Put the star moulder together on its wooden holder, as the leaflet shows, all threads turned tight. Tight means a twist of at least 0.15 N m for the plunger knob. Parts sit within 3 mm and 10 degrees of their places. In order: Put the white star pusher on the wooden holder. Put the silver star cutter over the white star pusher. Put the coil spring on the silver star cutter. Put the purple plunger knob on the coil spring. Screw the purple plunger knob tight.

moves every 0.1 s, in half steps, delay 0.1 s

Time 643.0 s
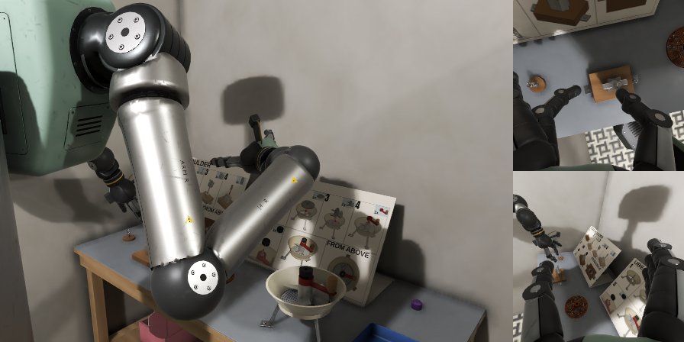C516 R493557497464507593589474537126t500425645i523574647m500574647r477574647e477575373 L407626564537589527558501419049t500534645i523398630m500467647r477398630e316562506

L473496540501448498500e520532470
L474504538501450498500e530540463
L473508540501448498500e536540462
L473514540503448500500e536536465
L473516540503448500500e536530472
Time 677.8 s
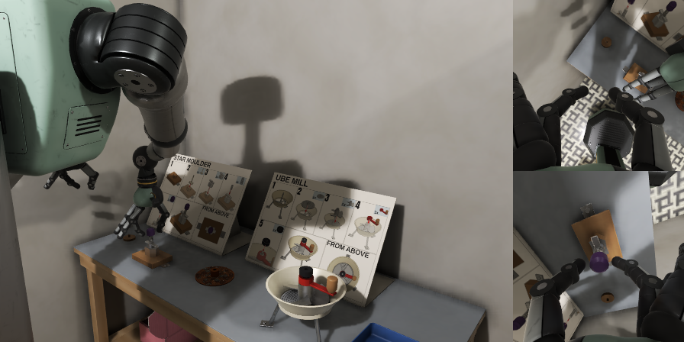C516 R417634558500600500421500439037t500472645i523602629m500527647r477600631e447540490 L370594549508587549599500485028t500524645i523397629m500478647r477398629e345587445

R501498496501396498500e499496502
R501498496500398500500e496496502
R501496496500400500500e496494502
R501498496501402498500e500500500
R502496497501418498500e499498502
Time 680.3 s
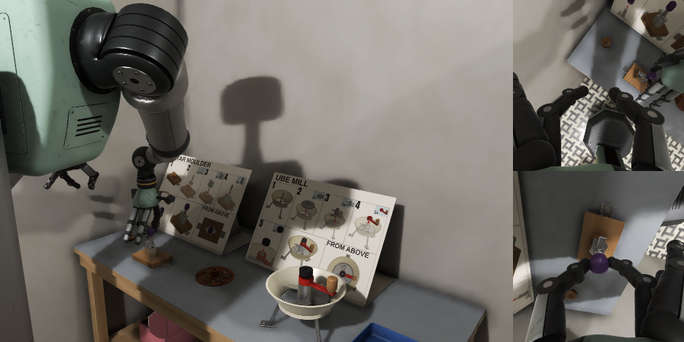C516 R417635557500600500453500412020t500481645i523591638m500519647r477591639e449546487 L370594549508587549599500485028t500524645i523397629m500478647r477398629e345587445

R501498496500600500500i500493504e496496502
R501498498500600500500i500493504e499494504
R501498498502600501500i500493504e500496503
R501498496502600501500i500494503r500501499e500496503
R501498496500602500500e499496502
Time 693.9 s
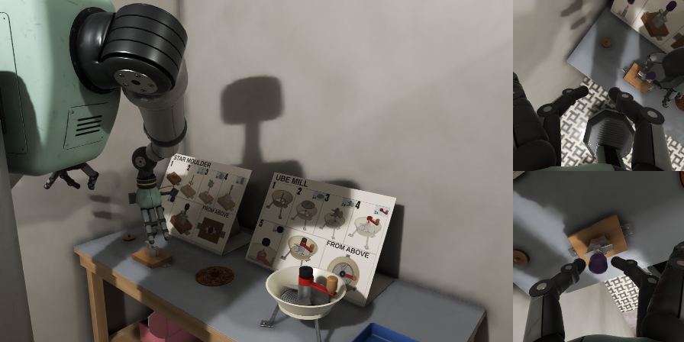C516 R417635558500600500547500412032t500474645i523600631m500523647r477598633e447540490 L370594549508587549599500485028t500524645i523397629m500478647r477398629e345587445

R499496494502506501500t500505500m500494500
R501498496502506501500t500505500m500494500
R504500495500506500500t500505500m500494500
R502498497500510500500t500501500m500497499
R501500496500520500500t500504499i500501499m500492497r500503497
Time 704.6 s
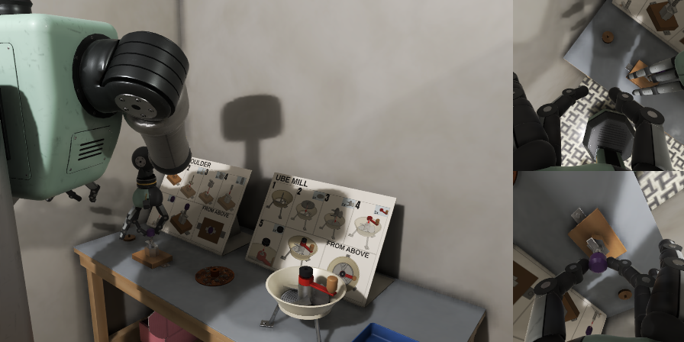C516 R417635558500600500400500492021t500479645i523585642m500517646r477581644e449556487 L370604549508587549599500484028t500524645i523397629m500478647r477398629e345597445

R501498496502600501500i500497501r500497501e500496503
R502498497502600501500e502496501
R502498497500600503500i500496501r500498501e500496503
R501498496500600503500e500496503
R502498497499600502500e499498502
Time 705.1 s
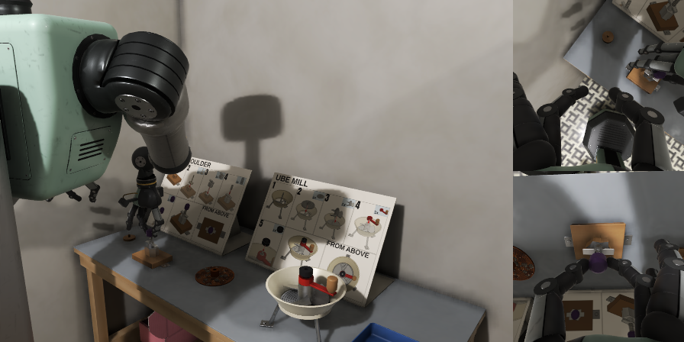C516 R417635557500600500435500576021t500479645i523578644m500517646r477578645e449556487 L370604549508587549599500485028t500524645i523397629m500478647r477398629e345597445

R501498498500600500500e497500500
R500498497502598501500e500500500
R501498496502600501500e502498501
R502498497502602501500e502498501
R502496497502600501500e500500500
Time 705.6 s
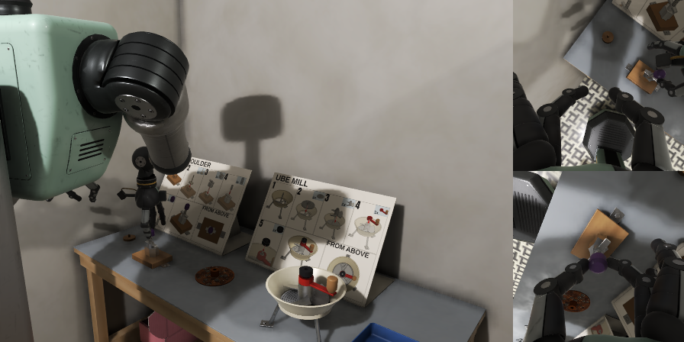C516 R417635558500600500513500599021t500479645i523577645m500517646r477578645e449556487 L370604549508587549599500485028t500524645i523397629m500478647r477398629e345597445

R501498496500600503500e499498502
R501498496499598502500e499496502
R502498497500580500500e499498502
R501498496502560501500
R502498497502532501500
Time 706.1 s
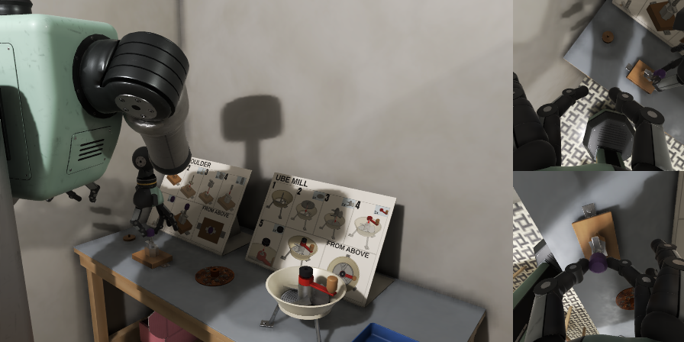C516 R417635558500600500583500556021t500479645i523577645m500517646r477578645e449556487 L370604549508587549599500484028t500524645i523397629m500478647r477398629e345597445

hold
hold
R500496497
R500496497500500500500t500507498m500490497
R500498497500504500500t500502499m500497499e500488507
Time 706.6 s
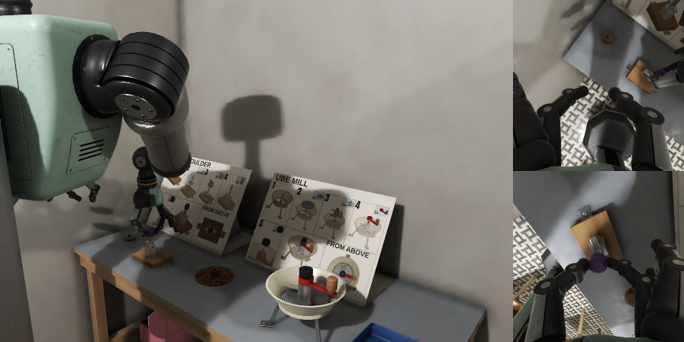C516 R417635558500600500587500549021t500479645i523577645m500518646r477578645e449557486 L370604549508587549599500485028t500524645i523397629m500478647r477398629e345597445

R502498497500506500500t500499500m500501500e501486508
R502498497500506500500
R501498496500504500500t500499500
R501498496500496500500t500499500m500500499
R501498496500482500500t500496500i500503499m500503500r500503499
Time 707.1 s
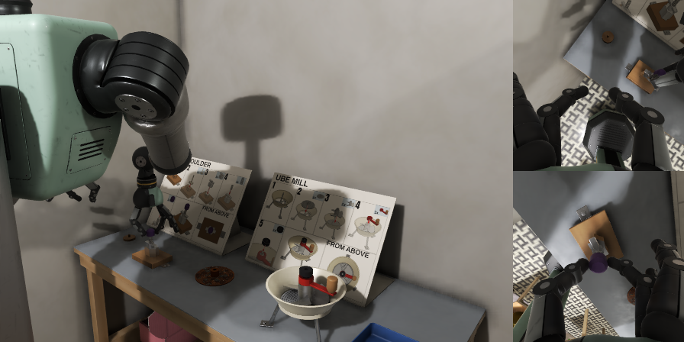C516 R417635558500600500589500545024t500477645i523577645m500520647r477578645e449556487 L370604549508587549599500485028t500524645i523397629m500478647r477398629e345597445

R501498496500456500500t500493500i500510495m500508500r500510495
R501498498500434500500t500494500i500513493m500507500r500514492
R501498498500416500500t500497500i500514492m500504500r500516489
R501498496500406500500i500511493r500514490
R501496496501402498500i500509493r500510492
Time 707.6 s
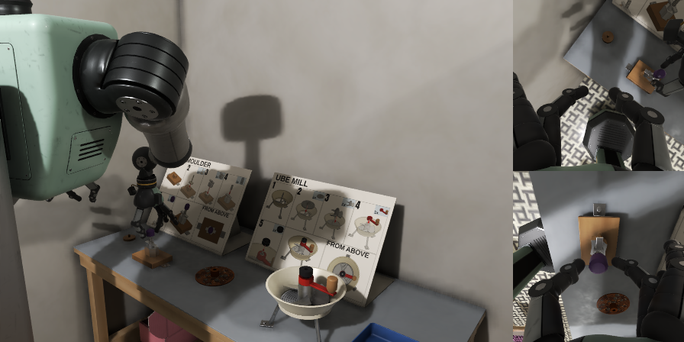C516 R416635558500600500551500586037t500471645i523592637m500526647r477594636e449552489 L370604549508587549599500485028t500524645i523397629m500478647r477398629e345597445

R501496496501400498500i500508494
R501498496498400499500r500502498
R501498496498400499500i500504497r500504496
R501498496500398500500r500504496
R502498497500398500500
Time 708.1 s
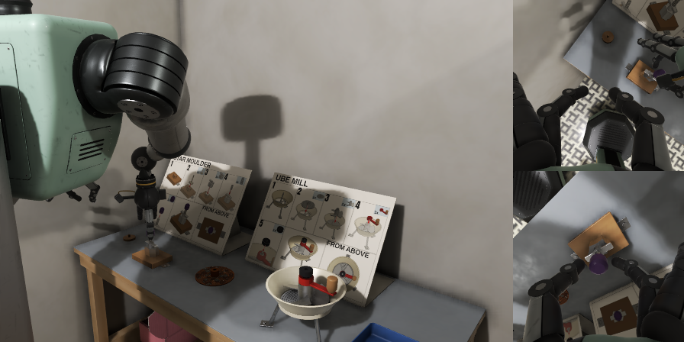C516 R416635558500600500461500592037t500471645i523602630m500526647r477600632e448547492 L370604549508587549599500485028t500524645i523397629m500478647r477398629e345597445

R502498497500400500500
R501498496500400500500
R501498496500398500500
R501498496498398499500
R502498494500400497500
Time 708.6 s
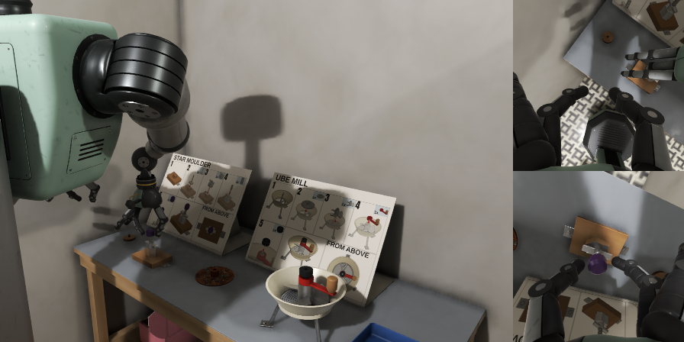C516 R416635558500600499401500512037t500471645i523602629m500526647r477599632e446543494 L370604549508587549599500485028t500524645i523397629m500478647r477398629e345597445

R501496496501400498500
R502498494500400500500
R502498497500400500500
R502498497500400500500
R501496496500400500500
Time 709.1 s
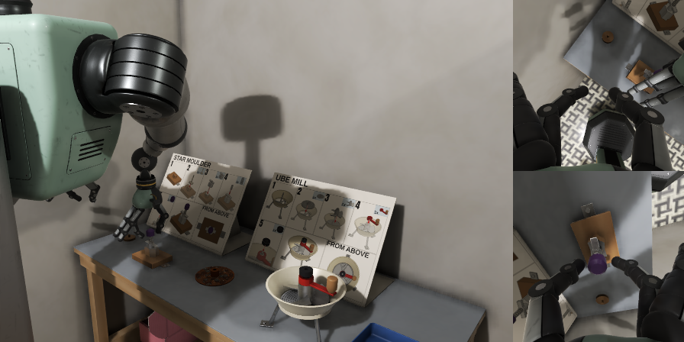C516 R417635558500600500426500433037t500471645i523602629m500526647r477599632e446541494 L370604549508587549599500485028t500524645i523397629m500478647r477398629e345597445

R500498493500400500500
R502498494500400500500
R502498497500400500500
R501498496500398500500
R502498494500400500500
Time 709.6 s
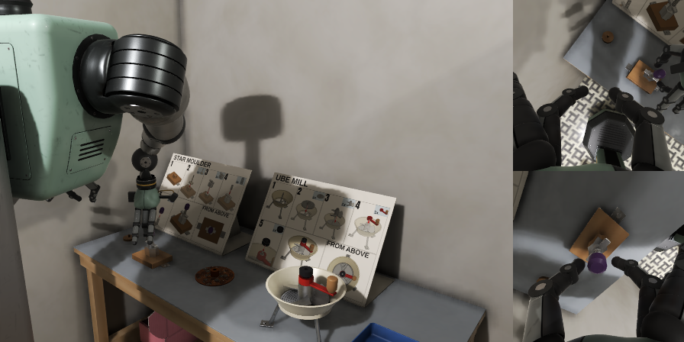C516 R416635558500600500511500401037t500471645i523602629m500526647r477599632e445539495 L370604549508587549599500485028t500524645i523397629m500478647r477398629e345597445

R502496494501402498500
R504498495501420498500
R504498495500440500500
R501498496500468500500
R501498496500490500500
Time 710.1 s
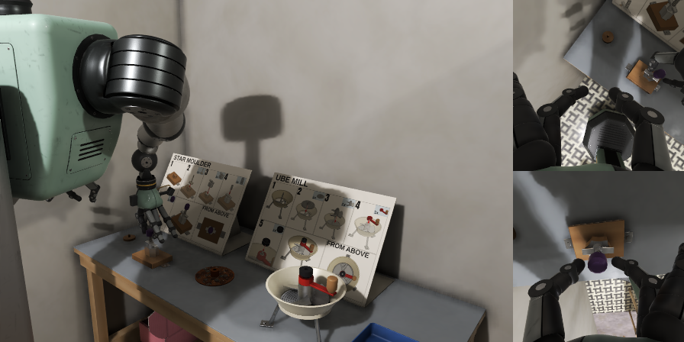C516 R417635558500600500574500433037t500471645i523602629m500526647r477599632e445538495 L370604549508587549599500485028t500524645i523397629m500478647r477398629e345597445

hold
hold
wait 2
R501496496
Re498510496
R502496497
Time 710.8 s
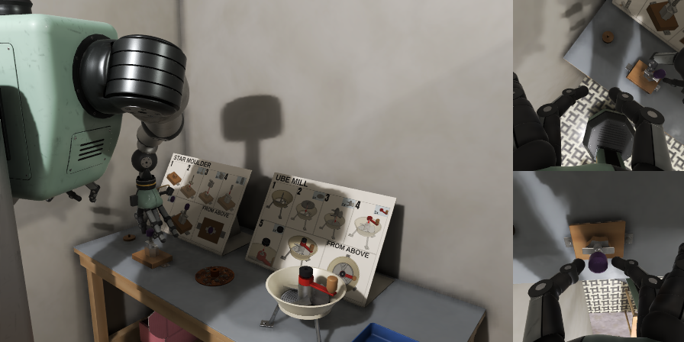C516 R416635558500600500575500434037t500471645i523602629m500526647r477599632e444537495 L370604549508587549599500485028t500524645i523397629m500478647r477398629e345597445

Re506518495
R501496498
Re509518494
Re512520494
R502498497e513522492
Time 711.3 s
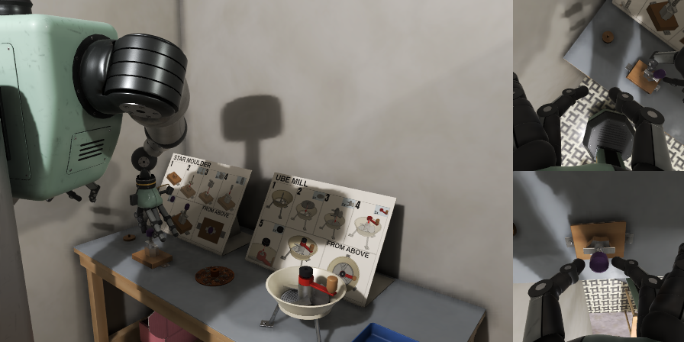C516 R416635558500600499575500434037t500471645i523602629m500526647r477599632e447543494 L370604549508587549599500484028t500524645i523397629m500478647r477398629e345597445

Re509522492
R502496497e510524490
Rt500502500m500498500r500503497e508524489
R502498497502502501500t500505500m500495500
R502498497502506501500
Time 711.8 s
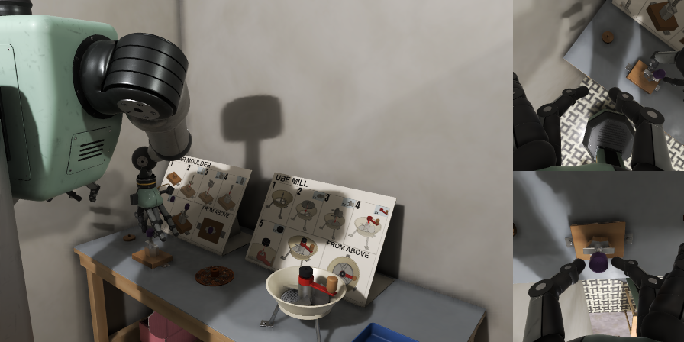C516 R416635558500600499575500434035t500472645i523602629m500525647r477599632e449549491 L370604549508587549599500485028t500524645i523397629m500478647r477398629e345597445

R503498500501506498500t500505500m500495500
R501498498501504498500t500505500m500495500
R500498497500504500500t500505500m500495500
R502498497500508500500t500505500m500498500
R501498498502512501500t500506498i500499501m500489496r500503497
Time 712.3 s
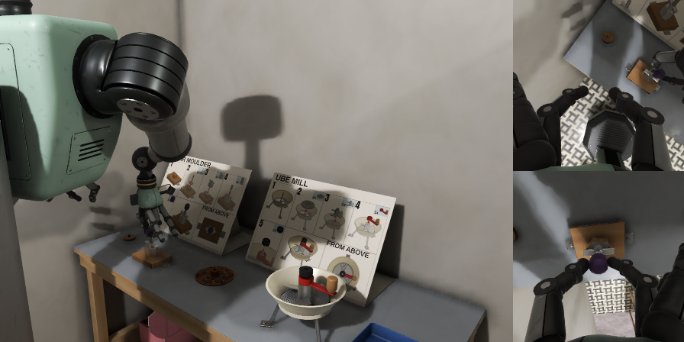C516 R417635558500600500572500431023t500478645i523602629m500520647r477599633e449549491 L370604549508587549599500485028t500524645i523397629m500478647r477398629e345597445

R502500497502522501500t500517493i500495504m500471486r500501499
R502500497500544500500t500527486i500494505m500457474r500498502
R500498497500568500500t500529484i500494505m500457472r500496503
R500498497500588503500t500530484i500494505m500457472r500495504
R500496497502602501500t500529485i500493505r500495504
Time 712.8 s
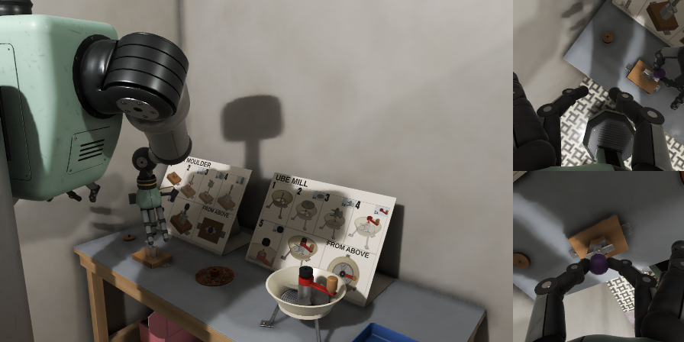C516 R417635558500600500538500407018t500481644i523596635m500517646r477594636e449551490 L370604549508587549599500484028t500524645i523397629m500478647r477398629e345597445

R501496498502608501500i500493505r500495504
R501496498502608501500i500493504r500497502
R504498498502610501500i500493504e500512493
R501498498502608501500e502498501
R501498498502608501500i500494503r500501499e500494503
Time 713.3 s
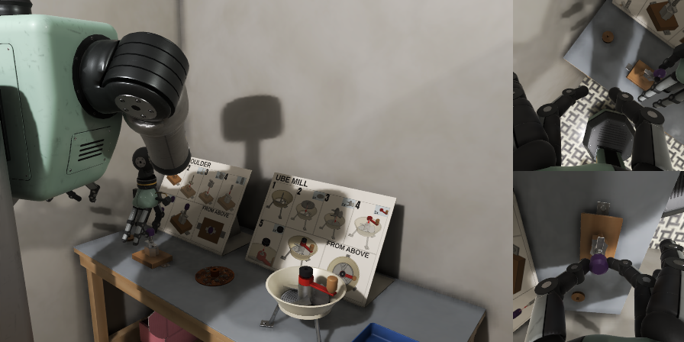C516 R417635558500600500434500425018t500481644i523585642m500517646r477587641e449556487 L370604549508587549599500485028t500524645i523397629m500478647r477398629e345597445

R502498497502610501500e499498502
R502498497500608500500i500496502e499498502
R502498497500608500500i500496502e499498502
R502498497502608501500e500496503
R502498497502608501500e500496503
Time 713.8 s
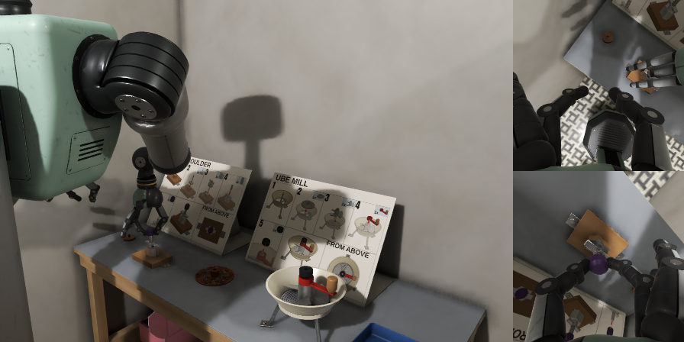C516 R416635558500600500400500507018t500481644i523579645m500517646r477584643e449556487 L370604549508587549599500485028t500524645i523397629m500478647r477398629e345597445

R502496497500610500500e499496502
R502496497500610500500e499498502
R502498497502610501500e500496503
R502498497502610501500e500496503
R502498497499610502500e499496502
